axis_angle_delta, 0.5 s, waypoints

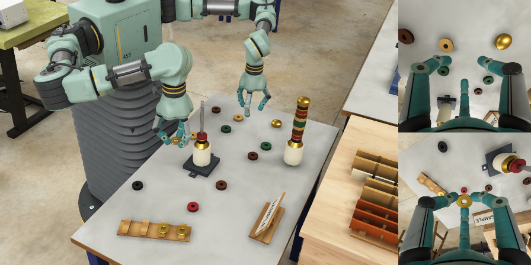R 517 -237 210, 1 0 -100, 65 76 0, 27, tips 0 -22 146, 18 11 146, -18 10 146. L 482 190 79, 1 0 -100, 64 76 0, 57, tips 0 36 146, 32 -18 146, -32 -19 146. Base. Camera 1112 -852 888, -51 61 -61, 76 65 1

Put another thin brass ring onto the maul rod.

right position: -2.5 12.8 8.4; rotation: -0.01 0.03 1.00 9.1; gripper: 1.1; thumb: 0.0 1.1 -0.5; index: -1.3 -0.8 -0.7; middle: 1.4 -0.8 -0.7
left position: -14.0 -0.1 -3.9; rotation: 0.10 0.99 0.02 0.3; gripper: 5.7; thumb: 0.0 -0.1 0.0; index: 0.0 0.0 0.0; middle: 0.1 0.0 0.0
